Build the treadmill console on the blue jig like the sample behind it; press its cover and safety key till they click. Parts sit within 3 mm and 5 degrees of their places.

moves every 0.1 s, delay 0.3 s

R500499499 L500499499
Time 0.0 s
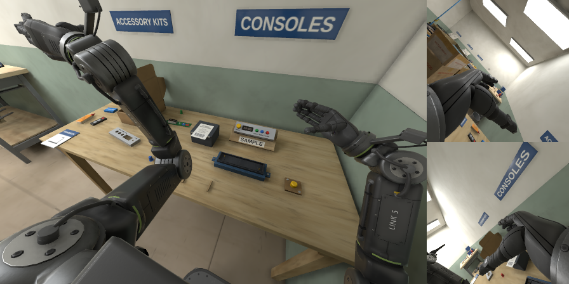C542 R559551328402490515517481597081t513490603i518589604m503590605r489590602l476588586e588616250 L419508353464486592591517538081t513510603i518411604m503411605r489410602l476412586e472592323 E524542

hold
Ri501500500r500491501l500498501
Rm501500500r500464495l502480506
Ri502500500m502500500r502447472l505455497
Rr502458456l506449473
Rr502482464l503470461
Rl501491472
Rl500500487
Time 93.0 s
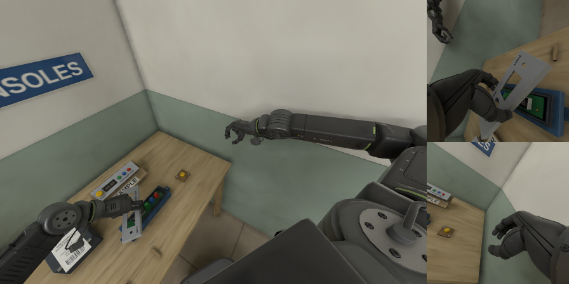C545 R521603354469595510438472573020t512523604i520556606m505556605r491534556l482533550e614559297 L425645301493595529406504466053t514493605i520427605m505428605r491464547l481465543e389601211 E475545

L505501507501525501500t500477497i499510500e499494530
L504500508501525500500e497488533
L503500508501525500500e496484534
L503501508500525500500e498483535
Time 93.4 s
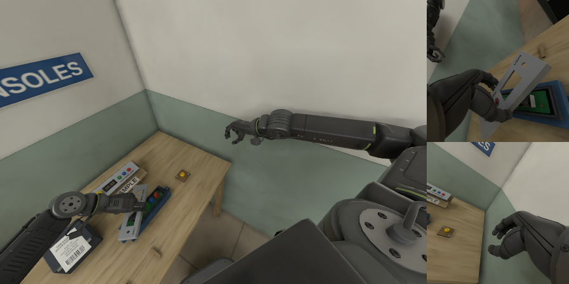C545 R521603354469595510438472573020t512523604i520556606m505556605r491534556l482533550e614559297 L427646303502595530400504494053t514493605i520427605m505428605r491464547l481465543e391602219 E475545

L502502508500524500500e500485534
L501505506500523500500e502487532
L501510504501520500500e504490528
L500515502501516500500e505493523
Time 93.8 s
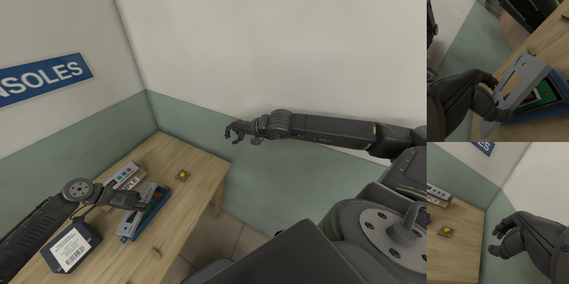C545 R521603354469595510438472573020t512523604i520556606m505556605r491534556l482533550e614559297 L429647306511595529403504523053t514493605i520427605m505427605r491464547l481465543e390598230 E475545

L500518501501511501500e505496517
L500517500e504498512
L500512499e502499507
Lt499477497e500497505
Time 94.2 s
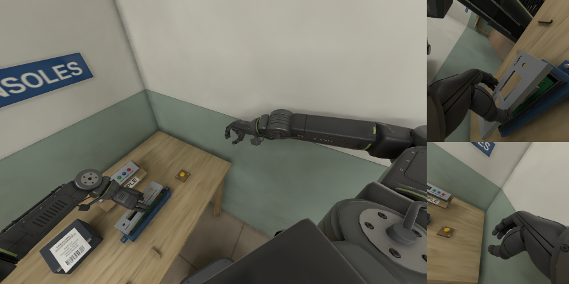C545 R521603354469595510438472573020t512523604i520556606m505556605r491534556l482533550e614559297 L429651308518595526412504548053t514493605i520427605m505427605r491464547l481465543e391594240 E475545

L500502499500500500500
L499500499
hold
hold
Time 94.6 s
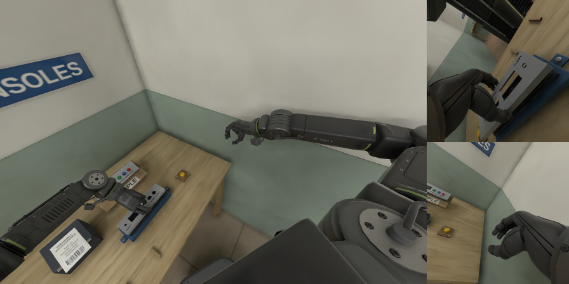C545 R521603354469595510438472573020t512523604i520556606m505556605r491534556l482533550e614559297 L430655308518595526414503551053t513493605i520427605m505427605r491464547l481465543e391593241 E475545

hold
L501500499
L501501499t502477497e499496503
L501503499499500500500
L501504499
L501505499499500501500e501497505
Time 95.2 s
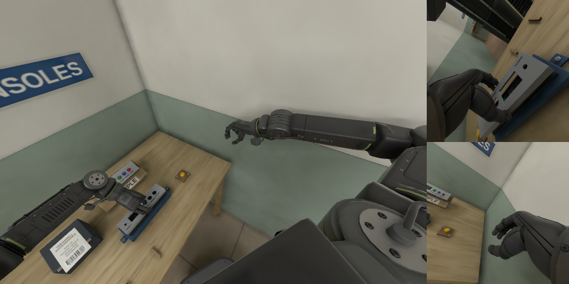C545 R521603354469595510438472573020t512523604i520556606m505556605r491534556l482533550e614559297 L430655308518595526414503551053t512493605i520427605m505427605r491464547l481465543e391593242 E475545

L501506499e500496505
L500506499e500495505
L500507499e501497505
L500506499e501498504
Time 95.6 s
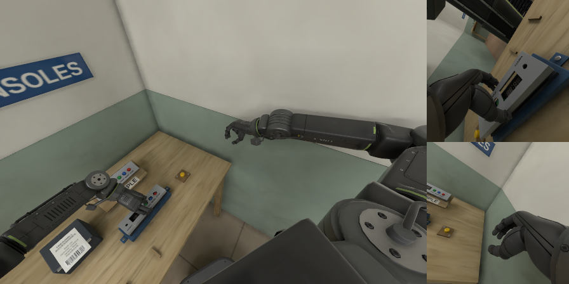C545 R521603354469595510438472573020t512523604i520556606m505556605r491534556l482533550e614559297 L430657308518595525414503551053t512493605i520427605m505427605r491464547l481465543e391592243 E475545

L500505499
hold
hold
hold
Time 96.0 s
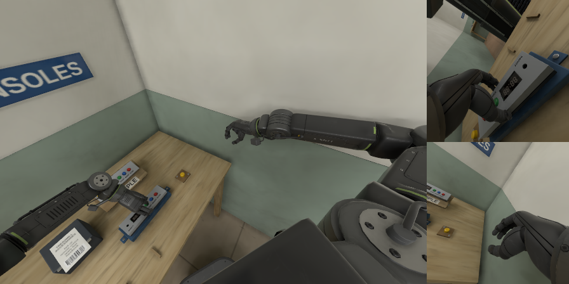C545 R521603354469595510438472573020t512523604i520556606m505556605r491534556l482533550e614559297 L430659309517595524414503551053t512493605i520427605m505427605r491464547l481465543e391591244 E475545

L500500499
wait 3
Lt503477497
hold
Lt503468493i499515499m499517497
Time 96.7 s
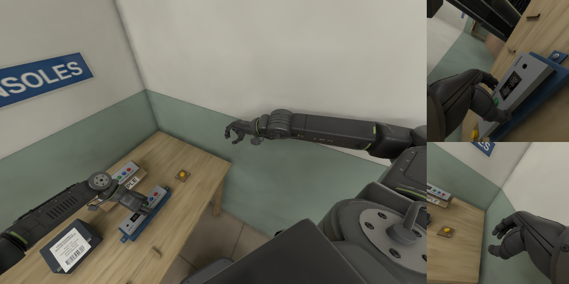C545 R521603354469595510438472573020t512523604i520556606m505556605r491534556l482533550e614559297 L430659309517595524414503551052t513493605i520427605m505427605r491464547l481465543e391590245 E475545

L500504498t505455484i498523497m499524494
L500507498t505454484
L500510498t505454483i499524496m500525494
L500511499i499524496
L500511499
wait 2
